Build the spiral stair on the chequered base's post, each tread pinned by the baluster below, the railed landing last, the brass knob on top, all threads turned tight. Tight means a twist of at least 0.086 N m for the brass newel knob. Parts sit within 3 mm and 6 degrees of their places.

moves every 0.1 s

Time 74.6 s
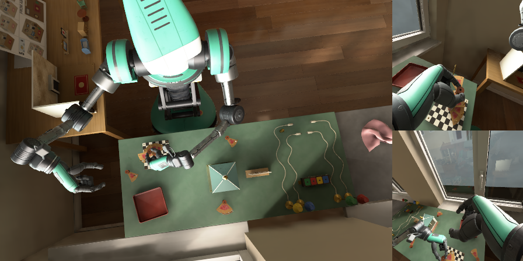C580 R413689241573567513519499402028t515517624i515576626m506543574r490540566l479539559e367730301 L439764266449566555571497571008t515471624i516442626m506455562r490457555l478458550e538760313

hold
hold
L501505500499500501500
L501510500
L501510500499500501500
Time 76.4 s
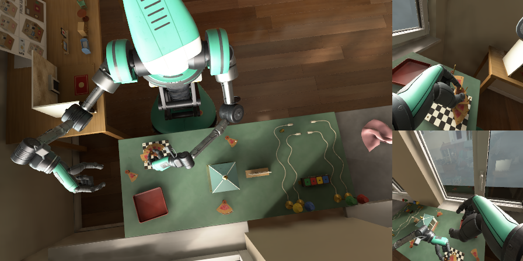C580 R413689241573567513519499402028t515517624i515576626m506543574r490540566l479539559e367730301 L440776266448566554571499570008t516471624i516442626m506455562r490457555l478458550e538764316

L500506500
L500506500
L500506501
L500506501
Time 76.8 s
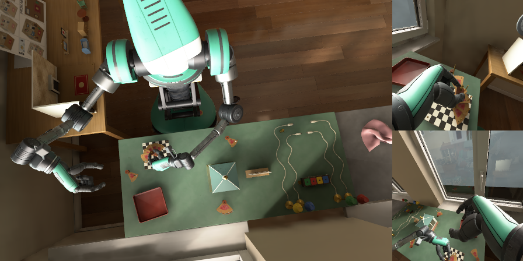C580 R413689241573567513519499402028t515517624i515576626m506543574r490540566l479539559e367730301 L440778266449566555572499569008t516471624i516442626m506455562r490457555l478458550e538765316

L500506500
L500506500
L500500500500500500500
hold
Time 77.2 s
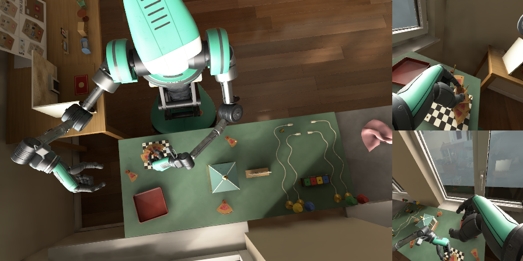C580 R413689241573567513519499402028t515517624i515576626m506543574r490540566l479539559e367730301 L439779266448566554572499569008t516472624i516442625m506455562r490457555l478458550e538765317

hold
hold
hold
hold
L500499500
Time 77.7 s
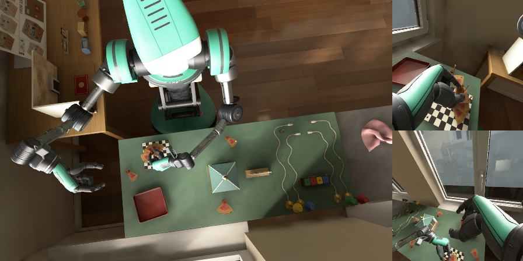C580 R413689241573567513519499402028t515517624i515576626m506543574r490540566l479539559e367730301 L439779266448566555572499569008t516472624i516442625m506455562r490457555l478458550e538765317

L500496501
L500493501
L500493500
L500494500
